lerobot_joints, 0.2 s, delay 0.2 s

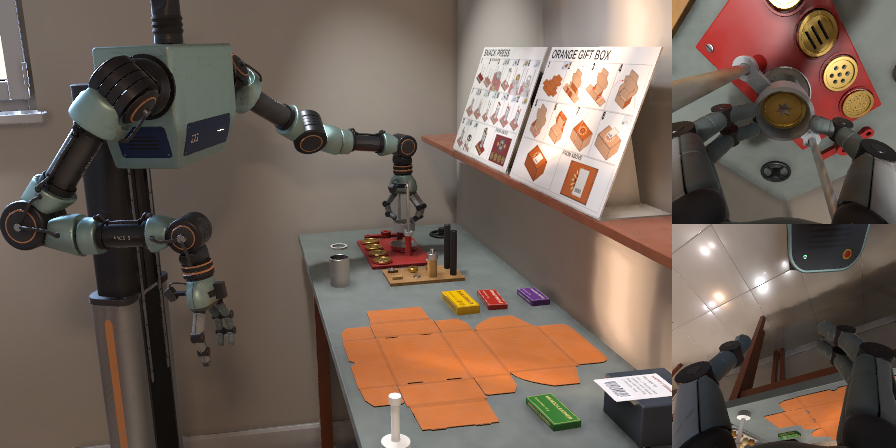R joints -45 7 137 4 -84 -85, 216 -249 81, 14 0 -99, 0 100 0, 74, tips 0 -46 145, 12 45 147, -12 45 147. L joints 32 47 37 39 -81 -58, 449 674 106, 0 0 -100, -93 37 0, 51, tips 0 35 132, 12 -34 133, -12 -33 134. Torso joints 889. Base. Camera 765 -1404 645, -24 94 -25, 97 24 -4
{"right_j1.pos": -44.8, "right_j2.pos": 6.7, "right_j3.pos": 137.0, "right_j4.pos": 4.2, "right_j5.pos": -84.0, "right_j6.pos": -85.0, "right_grip.pos": 59, "right_thumb_x.pos": 0.0, "right_thumb_y.pos": -46.1, "right_thumb_z.pos": 145.2, "right_index_x.pos": 11.5, "right_index_y.pos": 45.0, "right_index_z.pos": 146.7, "right_middle_x.pos": -11.5, "right_middle_y.pos": 44.9, "right_middle_z.pos": 146.7, "left_j1.pos": 31.8, "left_j2.pos": 47.3, "left_j3.pos": 36.9, "left_j4.pos": 39.1, "left_j5.pos": -81.4, "left_j6.pos": -58.3, "left_grip.pos": 40, "left_thumb_x.pos": 0.0, "left_thumb_y.pos": 34.6, "left_thumb_z.pos": 132.5, "left_index_x.pos": 11.5, "left_index_y.pos": -34.3, "left_index_z.pos": 132.9, "left_middle_x.pos": -11.5, "left_middle_y.pos": -32.6, "left_middle_z.pos": 134.2, "t1.pos": 889.4, "forward.pos": 0.0, "left.pos": 0.0, "turn_left.pos": 0.0}

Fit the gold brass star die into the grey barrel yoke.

{"right_j1.pos": -44.7, "right_j2.pos": 6.3, "right_j3.pos": 137.0, "right_j4.pos": 4.0, "right_j5.pos": -84.2, "right_j6.pos": -85.3, "right_grip.pos": 59, "right_thumb_x.pos": 0.0, "right_thumb_y.pos": -46.3, "right_thumb_z.pos": 145.2, "right_index_x.pos": 11.5, "right_index_y.pos": 45.3, "right_index_z.pos": 146.8, "right_middle_x.pos": -11.5, "right_middle_y.pos": 45.2, "right_middle_z.pos": 146.7, "left_j1.pos": 32.4, "left_j2.pos": 47.1, "left_j3.pos": 35.9, "left_j4.pos": 38.6, "left_j5.pos": -81.1, "left_j6.pos": -58.7, "left_grip.pos": 44, "left_thumb_x.pos": 0.0, "left_thumb_y.pos": 36.2, "left_thumb_z.pos": 134.4, "left_index_x.pos": 11.5, "left_index_y.pos": -36.0, "left_index_z.pos": 135.1, "left_middle_x.pos": -11.5, "left_middle_y.pos": -37.7, "left_middle_z.pos": 138.9, "t1.pos": 889.1, "forward.pos": -0.1, "left.pos": -0.1, "turn_left.pos": 0.0}
